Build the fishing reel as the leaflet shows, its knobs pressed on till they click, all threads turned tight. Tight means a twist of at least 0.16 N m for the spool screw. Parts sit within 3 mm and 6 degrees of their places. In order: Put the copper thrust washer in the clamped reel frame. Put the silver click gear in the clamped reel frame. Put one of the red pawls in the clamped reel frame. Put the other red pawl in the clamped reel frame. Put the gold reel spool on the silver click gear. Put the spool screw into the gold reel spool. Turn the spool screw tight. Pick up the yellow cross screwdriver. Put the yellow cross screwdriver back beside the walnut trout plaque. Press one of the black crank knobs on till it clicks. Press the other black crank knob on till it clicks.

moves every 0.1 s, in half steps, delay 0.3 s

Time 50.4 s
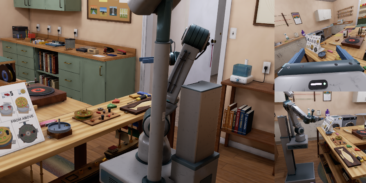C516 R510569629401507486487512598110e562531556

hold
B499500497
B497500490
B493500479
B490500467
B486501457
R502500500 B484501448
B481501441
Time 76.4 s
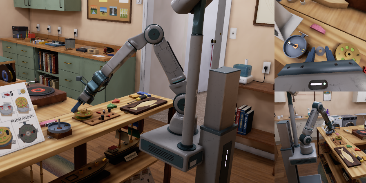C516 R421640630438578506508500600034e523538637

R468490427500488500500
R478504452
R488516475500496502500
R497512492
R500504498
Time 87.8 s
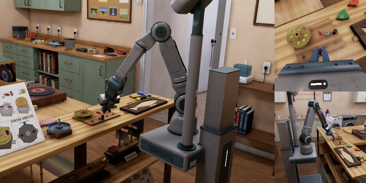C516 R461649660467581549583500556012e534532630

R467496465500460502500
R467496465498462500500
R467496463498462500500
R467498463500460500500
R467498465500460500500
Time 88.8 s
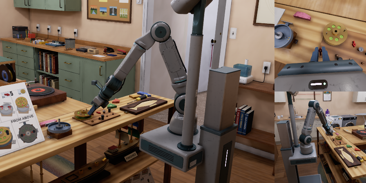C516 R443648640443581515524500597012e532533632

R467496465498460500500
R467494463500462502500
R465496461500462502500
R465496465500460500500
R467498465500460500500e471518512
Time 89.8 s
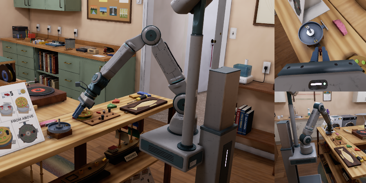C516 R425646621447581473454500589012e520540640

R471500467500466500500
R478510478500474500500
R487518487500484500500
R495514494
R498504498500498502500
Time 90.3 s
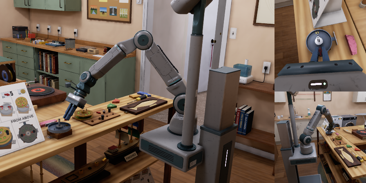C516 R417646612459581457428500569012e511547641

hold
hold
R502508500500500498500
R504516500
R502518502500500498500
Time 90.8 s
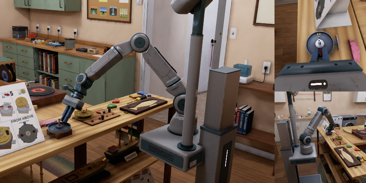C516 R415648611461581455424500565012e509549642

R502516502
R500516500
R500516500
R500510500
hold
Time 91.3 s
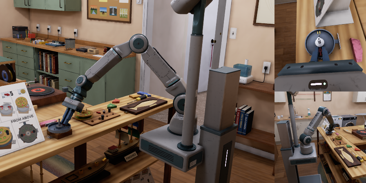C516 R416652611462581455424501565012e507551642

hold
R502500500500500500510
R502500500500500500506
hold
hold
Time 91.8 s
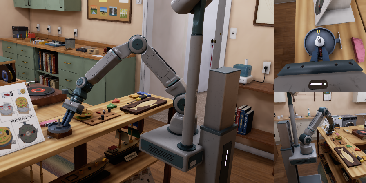C516 R416654611462581455424501565020e506551643

hold
hold
R500478504500502500500
R503458510500506500500
R517460534502518498500
R529480557502530496507
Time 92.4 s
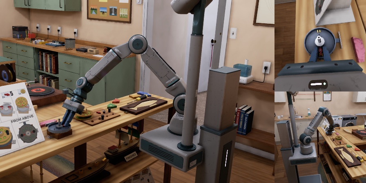C516 R416652611462581455425501566018e507550642

R534494571502536496500
R536500573502538498500
R536504571502538496500
R536504573502538496500
R536504573502538496500
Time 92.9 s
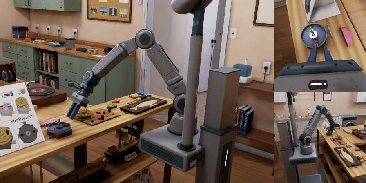C516 R423647625454583468444501583025e517542641

R538504573502538496500
R536504571502538494500
R536504571502538494500
R536504573502536496500
R536504573502536496500
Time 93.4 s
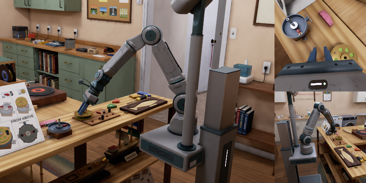C516 R433648644449585486476501597025e525537640

R536504573500538496500
R536506571500538496500
R536506573501538494500
R534504573501538494500
R532504569500536496500
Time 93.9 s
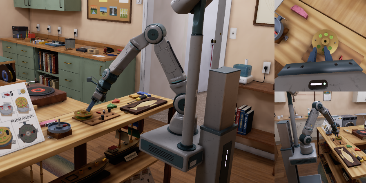C516 R442649663451587504510501600025e528535638

R533506563500534496500
R524518546500524498500
R512528523500514498500
R507522513
hold
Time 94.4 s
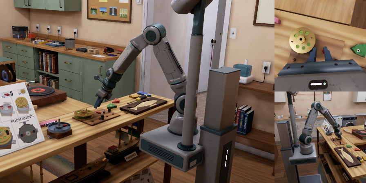C516 R450651680457589518539500592025e525536634

hold
hold
R500514498500502500500
R500526498500504500500
R502530500
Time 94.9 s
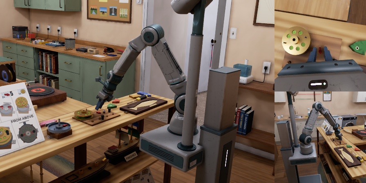C516 R451654681458589519541500591025e524537636

R500522500
R502514500
hold
hold
hold
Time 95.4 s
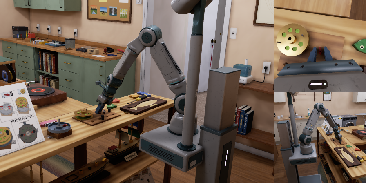C516 R451660681459589520543500590025e521539639

R500498500500500500485
hold
hold
R500500500
hold
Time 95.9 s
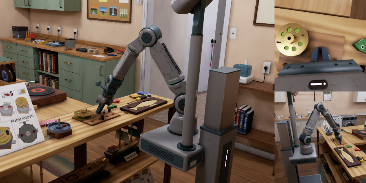C516 R451660681459589520543500590012e521539639

hold
R496478496500498500497
R491456485500494500507
R479442460500482500500
R465442437500472500500
R458454424500466500500
R455466418498464500500
R455478416498462500500
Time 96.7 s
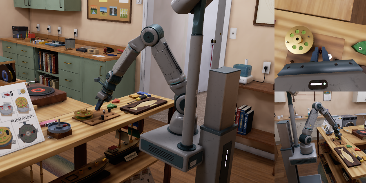C516 R448651676457589516535500594012e526536631

R453482416500462500500
R453484414500462500500
R453486416498462500500
R455486418498462500500
R455484416500462500500
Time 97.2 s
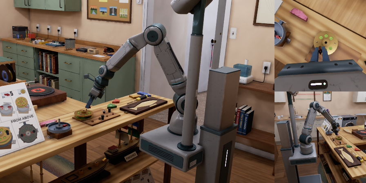C516 R436643654455589501502500600012e526536627

R455484414500462500500
R455484416500464500500
R453484418498464500500
R455484416498462500500
R455486416500462500500
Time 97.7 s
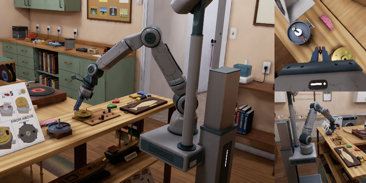C516 R424640632458589485468500595012e520539625

R455486416500462500500
R457494420500464500500
R462504431500468500500
R470518445498476500500
R481530464498484500500
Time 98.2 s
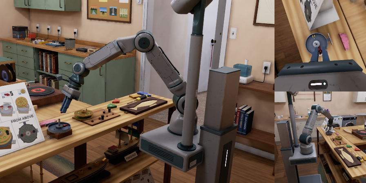C516 R412636610466590472438501578012e510546621

R490538481500492500500
R495542492500496502500
R498540496
R500536500
R500522500
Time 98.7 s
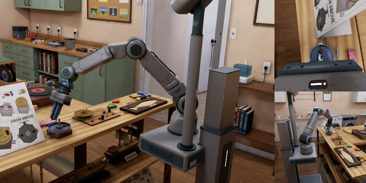C516 R406642599471590466426501567012e502554620

hold
R502498502
R502498502
R500500502
R500508502500502496500
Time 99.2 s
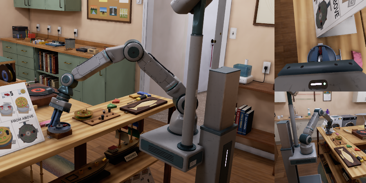C516 R405649599471589466425501567012e501555621

R500516502501502494500
R500518500
R502516500
R502514500
R502516502
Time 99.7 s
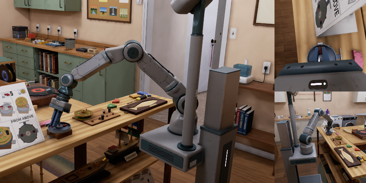C516 R405651599473590466426503567012e499557620

R500512500
hold
hold
R502500500500500500510
R502500500500500500506
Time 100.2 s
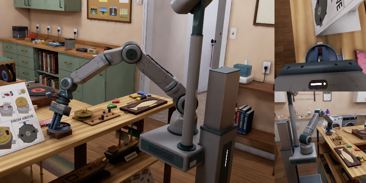C516 R406654599473590466426503567012e498558620

hold
hold
hold
hold
R500476500
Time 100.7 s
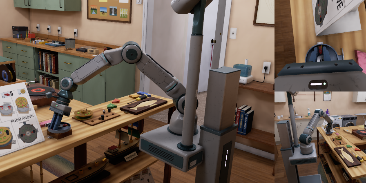C516 R406654599473590466426503567018e498558620

R500448504
R508424521498504502500
R518420544498506502524
R526430570498508502500
R533450587498510504500
R538476600496514506500
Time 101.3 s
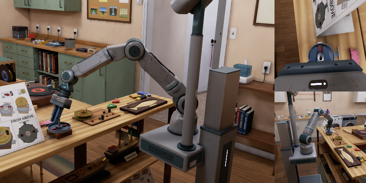C516 R407641603471590466428503569029e504551622

R541490604496514506500
R541498604498512506500
R539500604498512506500
R541500604498514506500
R541502606498514506500
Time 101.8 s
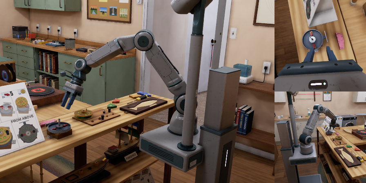C516 R417634629463587467435501576042e516542633

R541510604498514504500
R538520600498512504500
R531538583498510504500
R525552564500508504500
R515556537
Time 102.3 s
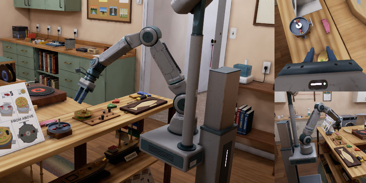C516 R428636655455584470445500584042e523539644

R507546515500502500500
R502526502
R500510500
hold
hold
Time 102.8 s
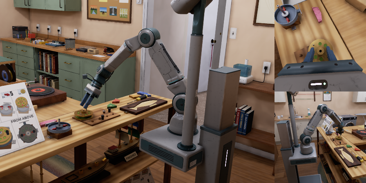C516 R432647665452583471449500586042e520543651

R500512500
R500526500
R500532500
R500526498
R502514500
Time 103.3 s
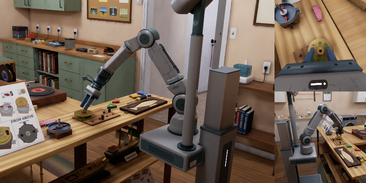C516 R431650665452583471449500586042e519544652

hold
hold
R500500498500500500483
hold
hold
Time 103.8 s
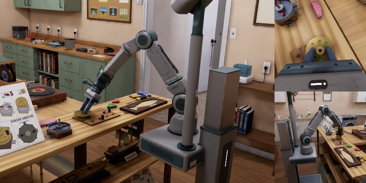C516 R432654665452583471449500586042e517545653

hold
hold
R500500500500500500495
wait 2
R500476500500500500504
R497452494500502500500
R490432471500506502500
R482426446500510500500
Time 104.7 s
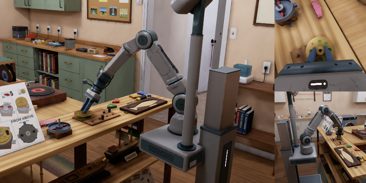C516 R431652664452583471449500586029e518545652

R474434428500516500500
R469448415500518500500
R468468407500520500500
R466478403500520502500
R466486401500522502500
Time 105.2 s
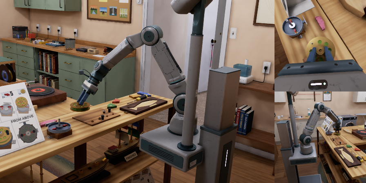C516 R426636650450583476458500591029e524538639

R466486403500522500500
R464486401500520500500
R464488401500520500500
R468490407500520500500
R473490417500518500500
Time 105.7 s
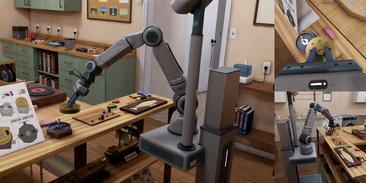C516 R417632624446583487476500597029e523537622

R481502442500514500500
R489514469
R495514490500502502500
R500506498
hold
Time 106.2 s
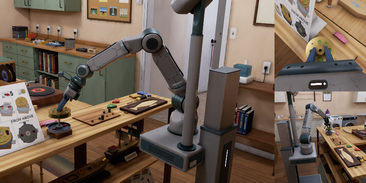C516 R411632606445584495489499599029e520542606

hold
R500506502
R502514502500502498500
R502516500
R500512500
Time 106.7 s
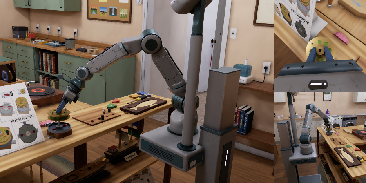C516 R410633606445583494489500599029e520542606

R500508500
R500508502
R502506500
hold
hold
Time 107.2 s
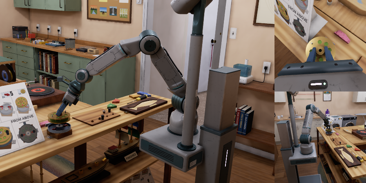C516 R410637606445584495490500600029e518543605

hold
R500520500
R500540500
R500542500
R502528502
R502512500
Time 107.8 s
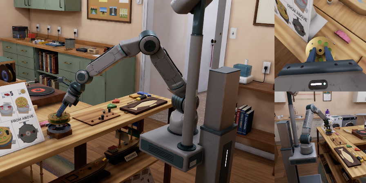C516 R411640606445584495490500600029e516544605

hold
hold
R500502500500500500511
hold
hold
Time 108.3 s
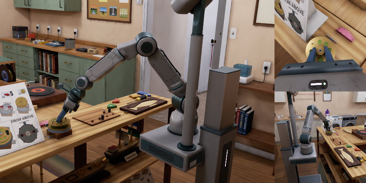C516 R411645606445584495490500600029e515545606

hold
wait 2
R502480502500498498500
R507460511500494498500
R519462532501484494500
R532482553501474490476
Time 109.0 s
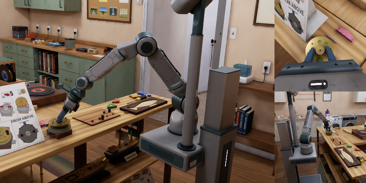C516 R411644606446584495490500599040e515545606

R539500563503466486500
R543506566505464486500
R543508566505464486500
R541510566505466486500
R541510566505466486500
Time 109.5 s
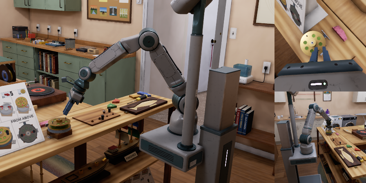C516 R419639619456588485466499594016e519540620

R543508564507464487500
R543508566509464487500
R541508566509466489500
R541510566509466489500
R543510566511464489500
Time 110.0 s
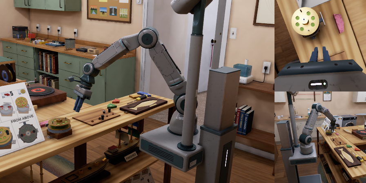C516 R430642636472594479438500579016e519540631

R543508564511464491500
R543508564513466491500
R543508566513466491500
R541510566513466491500
R541508566513464493500
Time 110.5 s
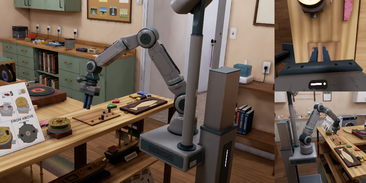C516 R441644653487597481417500555016e519541638

R543508566514464495500
R543508564514466495500
R541508564514466497500
R539508563514466497500
R537510557512470497500
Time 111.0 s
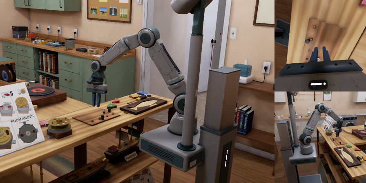C516 R452646670497600491403500526016e520541642

R527520540508480499500
R514528521506488501500
R505520508
R502508502
hold
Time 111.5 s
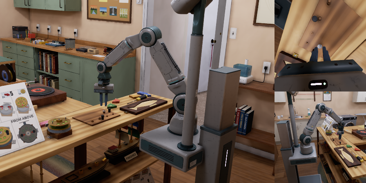C516 R460651683500600500400500503016e521540646

hold
R500514500
R500528500
R502532500
R500524500
R500512500
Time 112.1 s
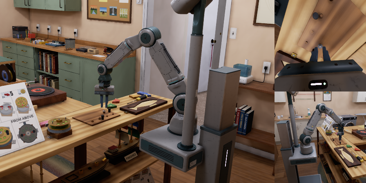C516 R461654683500600500400500503016e520542647

R500504500
hold
R500500500500500500492
hold
hold
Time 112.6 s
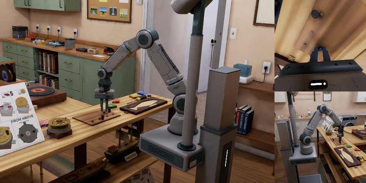C516 R461658683500600500400500503016e518543647

hold
hold
R500500500500500500497
R500500500500500500506
hold
hold
